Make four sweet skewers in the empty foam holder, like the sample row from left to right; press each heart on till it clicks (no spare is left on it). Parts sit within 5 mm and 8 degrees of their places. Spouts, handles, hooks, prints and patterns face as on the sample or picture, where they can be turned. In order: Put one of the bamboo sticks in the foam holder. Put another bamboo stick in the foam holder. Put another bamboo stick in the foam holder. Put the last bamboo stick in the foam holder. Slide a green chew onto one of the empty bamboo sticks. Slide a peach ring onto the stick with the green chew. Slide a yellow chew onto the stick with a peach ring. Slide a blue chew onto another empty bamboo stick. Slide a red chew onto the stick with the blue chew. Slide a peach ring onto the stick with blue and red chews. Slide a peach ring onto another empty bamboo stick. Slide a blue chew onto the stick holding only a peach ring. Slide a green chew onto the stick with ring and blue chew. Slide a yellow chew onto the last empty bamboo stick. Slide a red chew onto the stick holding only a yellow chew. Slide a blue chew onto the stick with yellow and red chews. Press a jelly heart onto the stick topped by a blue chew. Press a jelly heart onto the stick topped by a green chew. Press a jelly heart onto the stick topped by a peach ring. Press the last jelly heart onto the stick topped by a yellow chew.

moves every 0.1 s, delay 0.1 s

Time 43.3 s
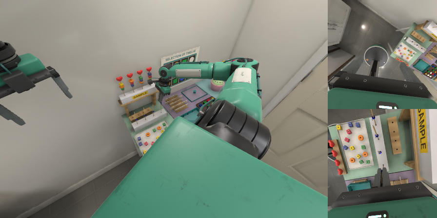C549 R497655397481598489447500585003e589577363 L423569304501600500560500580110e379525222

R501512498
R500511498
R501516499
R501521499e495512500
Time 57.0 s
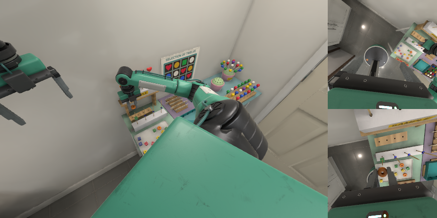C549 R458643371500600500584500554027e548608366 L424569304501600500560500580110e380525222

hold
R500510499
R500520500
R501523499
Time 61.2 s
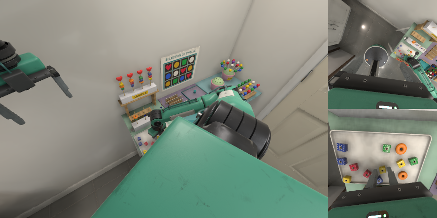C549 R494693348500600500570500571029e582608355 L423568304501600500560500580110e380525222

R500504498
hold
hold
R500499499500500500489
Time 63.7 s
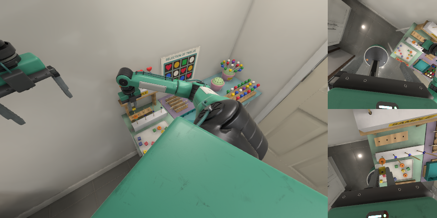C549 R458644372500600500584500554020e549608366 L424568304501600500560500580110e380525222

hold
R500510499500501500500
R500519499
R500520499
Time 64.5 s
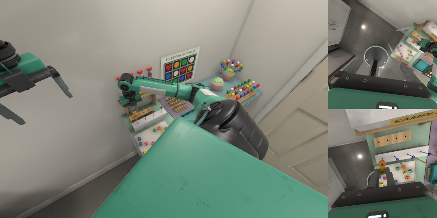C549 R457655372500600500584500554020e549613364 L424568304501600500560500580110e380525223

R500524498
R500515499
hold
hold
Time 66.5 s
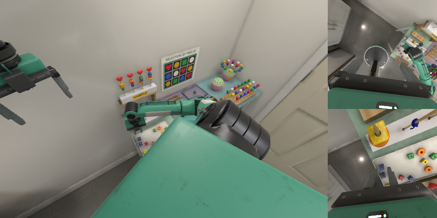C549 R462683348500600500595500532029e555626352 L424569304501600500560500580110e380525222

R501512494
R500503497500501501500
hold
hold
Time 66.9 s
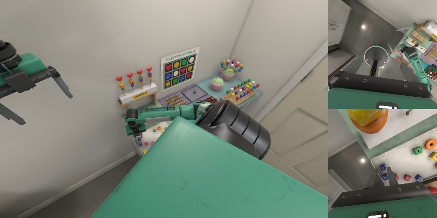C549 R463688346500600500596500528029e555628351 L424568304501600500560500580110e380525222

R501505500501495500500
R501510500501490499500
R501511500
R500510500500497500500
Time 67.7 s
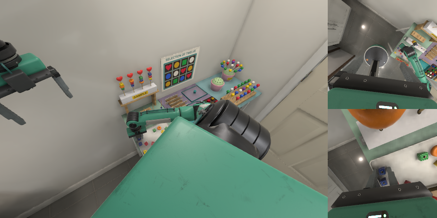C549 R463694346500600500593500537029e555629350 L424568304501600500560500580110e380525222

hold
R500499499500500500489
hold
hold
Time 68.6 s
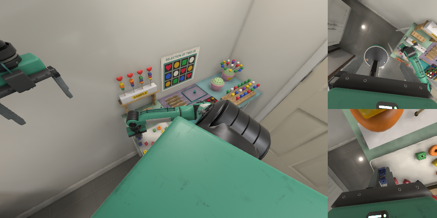C549 R463689346500600500593500537020e556627352 L424568304501600500560500580110e380525222

R505456516500497500500
R506457523500496500500
R508459528500495500500
R508460530500494500500e506474517
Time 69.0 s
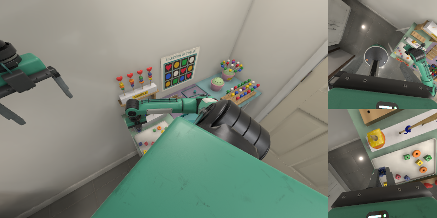C549 R465671354500600500591500541020e558618358 L424568304501600500560500580110e380525222

R508462531500495500500
R508462532500495500500
R508463532500495500500
R507464532501495500500
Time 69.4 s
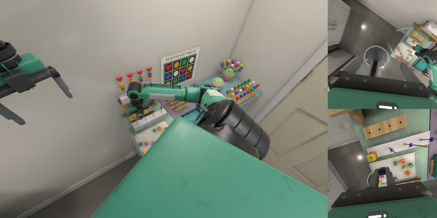C549 R468655368500600500587500549020e561607364 L424568304501600500560500580110e380525222

R507469528501495499500
R505476521500496500500
R503485512500498500500
hold
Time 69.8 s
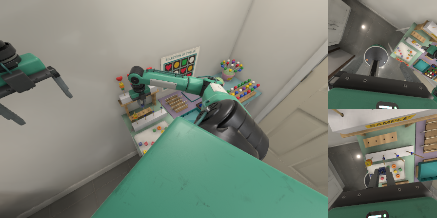C549 R471644379500600500584500554020e562602367 L424568304501600500560500580110e380525222

hold
hold
R501510499
R502520499
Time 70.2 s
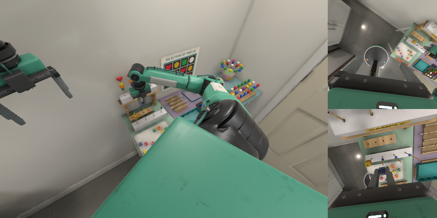C549 R471644380500600501584500554020e562602366 L424568304501600500560500580110e380525222

R502520499
R501516499
R500518498
R500524498
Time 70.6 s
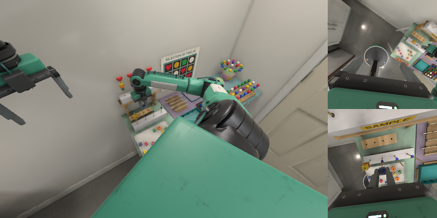C549 R471652380500600501584500554020e563604365 L424568304501600500560500580110e380525222

R500534498
R501539499
R501535499
R501525498
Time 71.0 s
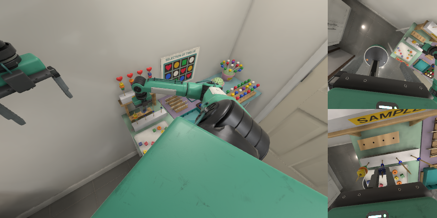C549 R471665380500600501584500554020e563609363 L424569304501600500560500580110e380525223

R500514498
hold
hold
hold
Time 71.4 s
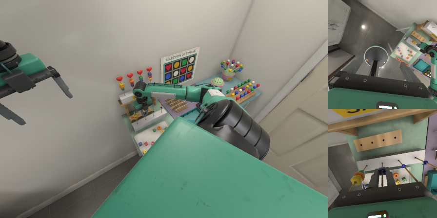C549 R471670380500600501584500554020e562610362 L424568304501600500560500580110e380525223

R501502499500500500509
hold
hold
hold
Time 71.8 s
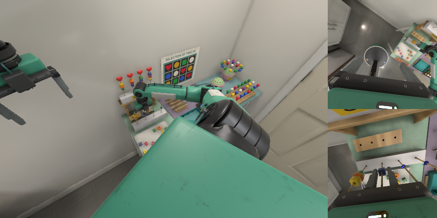C549 R471671380500600500584500554029e563610362 L424569304501600500560500580110e380525222

R501497496
R508496486
R516497475
R519499467500503500500
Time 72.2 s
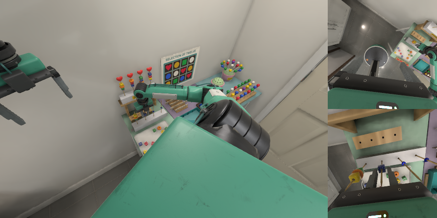C549 R475670375500600501584500554029e567609361 L424568304501600500560500580110e380525222

R519502464500507500500
R514507464500512500500
R510511467500516500500
R508512468499519500500e505508493
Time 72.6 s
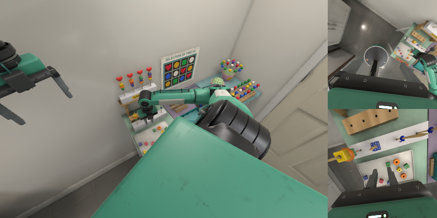C549 R480673361500600501592500540029e573610358 L423568304501600500560500580110e380525222

R508513469499519500500
R508513469500519500500
R508513468500519500500
R508514469500519500500
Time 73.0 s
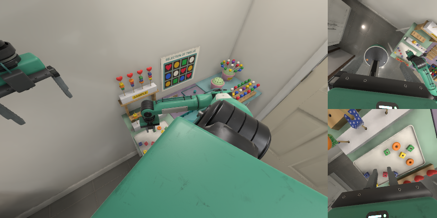C549 R484679348500600500599500512029e576614354 L424568304501600500560500580110e380525222

R507517471500519500500
R506519477500517500500
R504519485500514500500
R502511492500508500500
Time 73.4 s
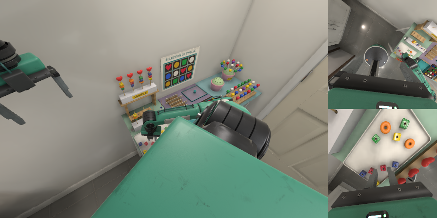C549 R486687339500600500599500488029e578620348 L423568304501600500560500580110e380525223

R501503497
hold
hold
R500507498
R500514497500501500500
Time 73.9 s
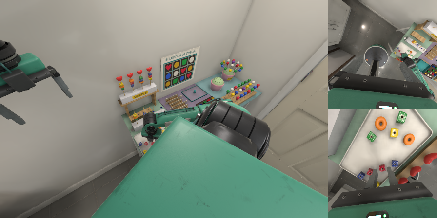C549 R486688338500600500599500485029e578621347 L423568304501600500560500580110e380525222

R500515497
R500511499
R500507499
R500503499
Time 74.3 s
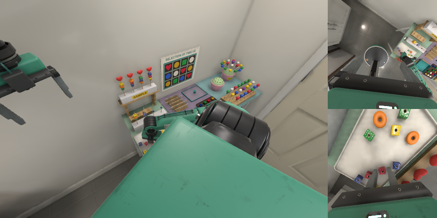C549 R486694338500600500599500484029e577623346 L423568304501600500560500580110e380525222

R500501499
hold
hold
R500499499500500500489
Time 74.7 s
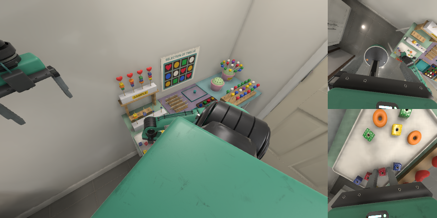C549 R486695338500600500599500484029e577623346 L423568304501600500560500580110e380525222

hold
hold
hold
R501496499
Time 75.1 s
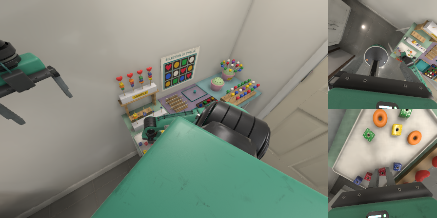C549 R486695338500600500599500484020e577623346 L423568304501600500560500580110e380525222

R501484499
R500471501500499500500
R495462510501494500500
R492459521500489500500
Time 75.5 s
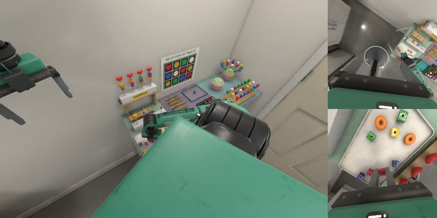C549 R486685340500600500599500488020e577620349 L423568304501600500560500580110e380525223

R489460531500485499500
R487462536500482500500
R487462538500481500500
R487462537500481500500
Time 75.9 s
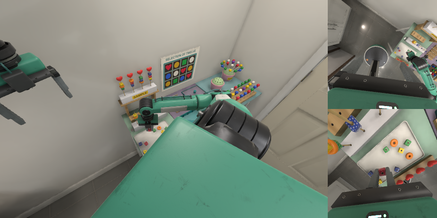C549 R481669354500600500599500513020e573611357 L423568304501600500560500580110e380525222

R487462537500481500500
R487463537500481500500
R487463537501481500500
R487464535501482500500
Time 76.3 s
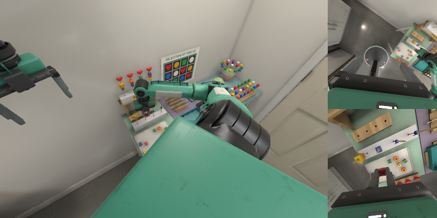C549 R475653371500600500592500540020e567605363 L424568304501600500560500580110e380525222

R490470528500485500500
R493479520500489500500
R497489510
hold
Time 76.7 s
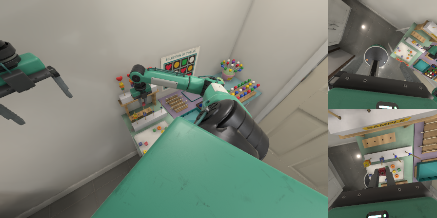C549 R472644380500600500584500554020e563602366 L424568304501600500560500580110e380525222

hold
R500499498
R500500498
R499509498
R499518498
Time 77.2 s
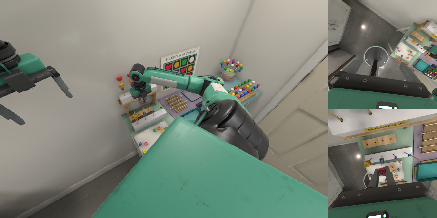C549 R472644380500600500584500554020e563603366 L424568304501600500560500580110e380525222

R499518498
R500514498
R500514498
R500517499
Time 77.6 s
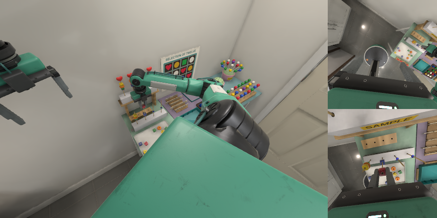C549 R471652380500600500584500554020e563605365 L424568304501600500560500580110e380525222

R500525499
R500533498
R501531498
R501522498
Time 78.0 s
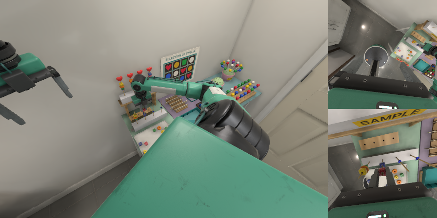C549 R471662380500600500584500554020e562609363 L424568304501600500560500580110e380525223

R501512499
hold
hold
hold
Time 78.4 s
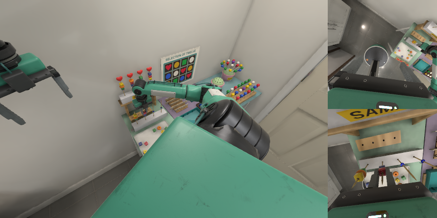C549 R471666380500600500584500554020e562610362 L424568304501600500560500580110e380525222

R500501498500499500509
hold
R501501498500500500500
R501499499
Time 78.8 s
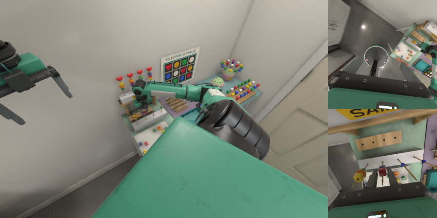C549 R471667380500600500584500554029e562610362 L424568304501600500560500580110e380525222

R504497493
R510496482
R517498475501501500510e518491499
R521501473500502500500
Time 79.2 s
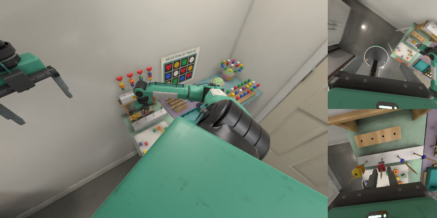C549 R475667374500600501584500554039e567608362 L424568304501600500560500580110e380525222

R521505479500506500500
R517510488500512500500
R515514495500516500500
R515515499500518500500
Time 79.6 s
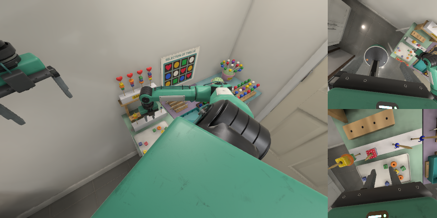C549 R482671368500600501591500540039e575606360 L423568304501600500560500580110e380525222

R515516499500518500500
R515516499500517500500
R515516499500517500500
R515515499500518500500
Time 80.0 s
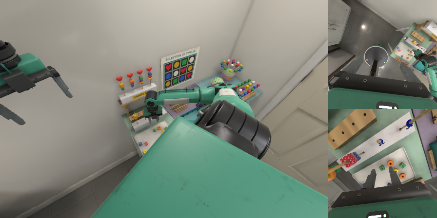C549 R489678369500600500599500516039e579606358 L423568304501600500560500580110e380525222

R513516498500518500500
R512517497500518500500
R510518497500517500500
R509517497500515500500
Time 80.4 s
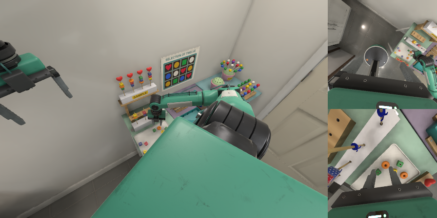C549 R494686368500600500599500489039e583607355 L423568304501600500560500580110e380525222

R506512497500511500500
R503505498
hold
R500499499501500500500
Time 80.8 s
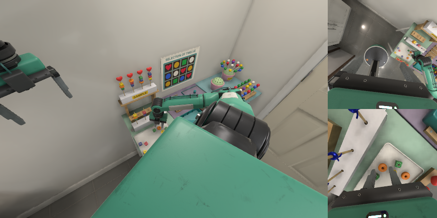C549 R495689368500600500598500479039e583608353 L423568304501600500560500580110e380525222

hold
hold
R501506498
R501513499499500500500
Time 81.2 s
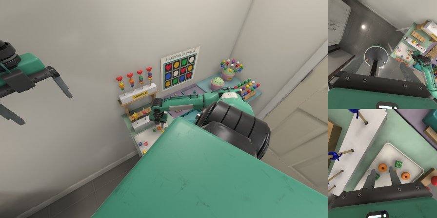C549 R495690368500600501598500479039e583609353 L423568304501600500560500580110e380525222

R501513499
R501509499
R501506498
R500503499
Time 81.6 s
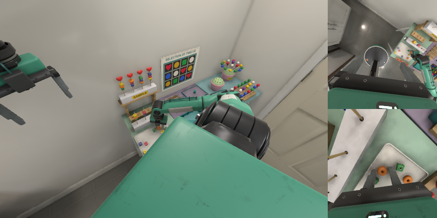C549 R496695368500600499598500479039e583611352 L423568304501600500560500580110e380525222

R500501499
hold
R500499499
R500498499501500500487
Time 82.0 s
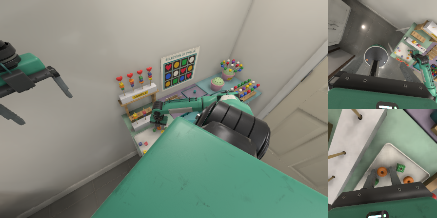C549 R496696368500600500598500479039e582612352 L423568304501600500560500580110e380525222

hold
hold
hold
R500496499
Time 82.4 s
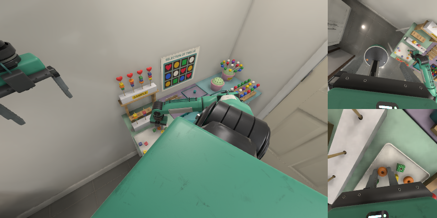C549 R496696368500600500598500479028e583612352 L423568304501600500560500580110e380525222

R500484499
R499470499500499500500
R495460501500494500500
R490456502500488500500
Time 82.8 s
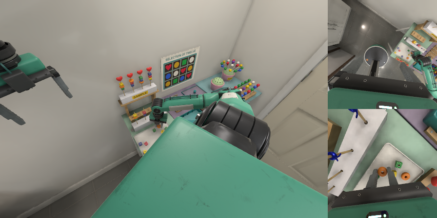C549 R495685368500600500598500483028e584607354 L423568304501600500560500580110e379525222

R486456504500484500500
R483459506500482500500
R481460507500481500500
R480461508500480500500
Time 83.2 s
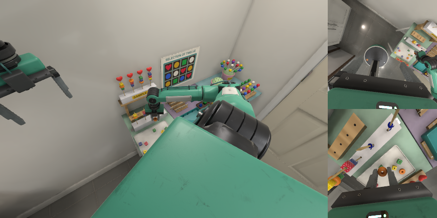C549 R488668371500600500600500508028e580602359 L423568304501600500560500580110e380525222

R478462510500480500500
R477463511500480500500
R477463511500481500500
R477465512500481500500
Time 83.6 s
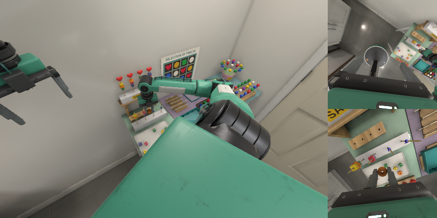C549 R478652376500600500593500537028e570602364 L423568304501600500560500580110e380525222

R480471511500483500500
R484477509500487500500
R491486504500493500500
hold
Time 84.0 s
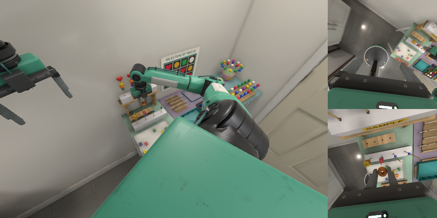C549 R471643380500600500584500554028e562602366 L424568304501600500560500580110e380525222

hold
hold
R500512499
R499524499
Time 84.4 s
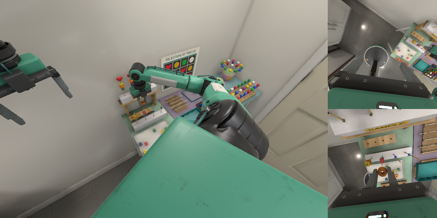C549 R471644380500600500584500554028e562603366 L424568304501600500560500580110e380525222

R499525498
R500519498
R501519498
R501521499
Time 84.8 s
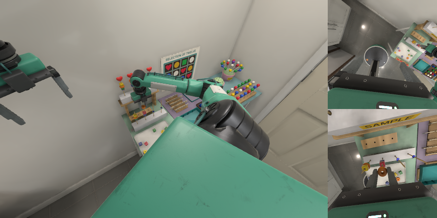C549 R471654380500600500584500554028e563606364 L424568304501600500560500580110e380525222

R500522499
R500521499
R500513499
hold
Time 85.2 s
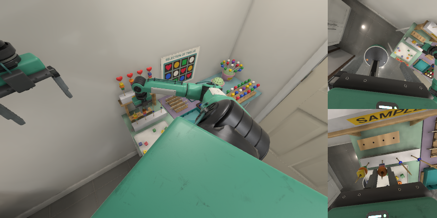C549 R471663380500600500584500554028e563609363 L424568304501600500560500580110e380525222

R501500498
hold
R500500498500500500511
hold
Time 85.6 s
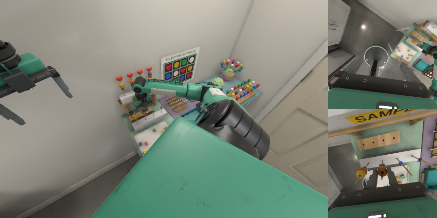C549 R471663380500600500584500554036e563609363 L424568304501600500560500580110e380525222

hold
hold
R502498497
R509497487
